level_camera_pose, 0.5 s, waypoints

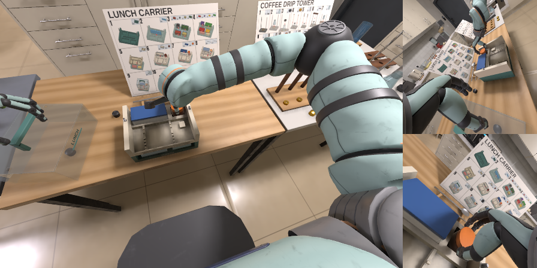R -64 412 354, 0 100 0, -17 -1 98, 40, tips 10 13 104, 23 64 105, 3 68 105. L -367 296 174, 0 100 0, -52 0 -85, 61, tips 13 -3 104, 18 -76 105, 3 -76 106. Base. Camera 509, 6 86 51, 100 -6 0
R484603338500600500483499598040t500500500i500500500m500500500 L408574293500600500448500415061t500500500i500500500m500500500 B500500500

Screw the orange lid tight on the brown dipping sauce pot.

R484603338500600500480500598050t503495501i496507501m500503500 L408574294500600500448500415060
